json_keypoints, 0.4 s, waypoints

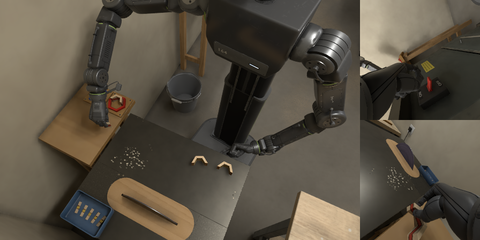R 484 -361 989, 5 3 -100, 84 54 5, 0, tips 12 30 104, 14 46 105, 6 37 53, -9 35 47, -18 35 43. L 247 117 780, 96 -14 -26, 14 99 0, 0, tips 28 -65 79, 24 -92 102, 4 -33 53, -8 -31 49, -19 -31 46. Base. Camera 691 181 1878, -39 -30 -87, -58 81 -2
{"right": {"points": [478.9, -364.6, 1108.9, 476.0, -366.4, 988.5, 492.8, -355.7, 989.6], "thumb": [12.3, 29.9, 104.3], "index": [13.6, 46.1, 105.4], "middle": [5.7, 37.3, 53.3], "ring": [-8.8, 35.4, 47.2], "little": [-18.3, 35.2, 42.6]}, "left": {"points": [132.3, 133.1, 811.1, 248.5, 126.6, 779.9, 245.7, 106.8, 779.9], "thumb": [28.0, -65.3, 79.3], "index": [24.3, -92.1, 102.4], "middle": [4.3, -33.5, 53.4], "ring": [-8.3, -31.4, 49.1], "little": [-18.6, -31.2, 45.7]}, "base": [0.0, 0.0, 0.000]}

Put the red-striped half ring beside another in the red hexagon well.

{"right": {"points": [391.0, -414.6, 1109.2, 388.9, -417.4, 988.8, 398.5, -399.9, 989.9], "thumb": [13.3, 41.7, 100.1], "index": [15.5, 33.4, 100.6], "middle": [5.7, 37.3, 53.2], "ring": [-9.0, 35.6, 47.0], "little": [-18.0, 35.2, 42.5]}, "left": {"points": [132.1, 133.0, 811.1, 248.3, 126.5, 780.0, 245.5, 106.7, 780.0], "thumb": [27.7, -65.9, 79.0], "index": [24.2, -92.1, 102.4], "middle": [4.3, -33.4, 53.4], "ring": [-8.1, -32.1, 49.1], "little": [-17.6, -30.5, 46.0]}, "base": [-0.1, 0.0, 0.000]}
